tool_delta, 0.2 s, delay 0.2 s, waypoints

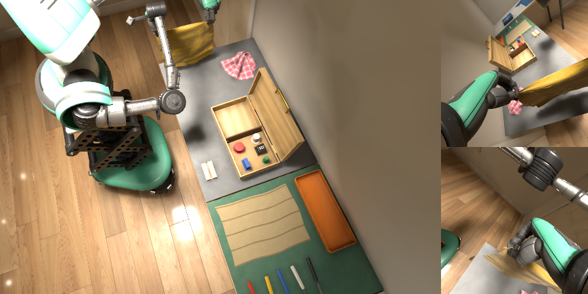R -276 953 929, 2 100 0, -40 0 92, 0, tips 15 32 123, 22 43 123, 6 42 123, -10 43 56, -22 42 51. L -53 954 1006, 0 100 0, -44 0 90, 0, tips 17 -56 122, 24 -68 125, 6 -63 124, -10 -43 56, -22 -41 51. Base. Camera 1230, 0 93 38, 100 0 0

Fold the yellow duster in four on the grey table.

R499500499t504531486i496489494m498489492r500500500l501499500 L500500501500500499500t502475485i498514496m499516493r500500500l501500500 B500501500
